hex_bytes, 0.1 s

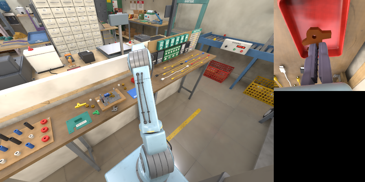R 26 475 734, 1 100 0, -82 0 57, 3. Base. Camera 541, 0 67 74, 100 0 0

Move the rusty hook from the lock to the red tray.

7E2803843800800800FF4800800800
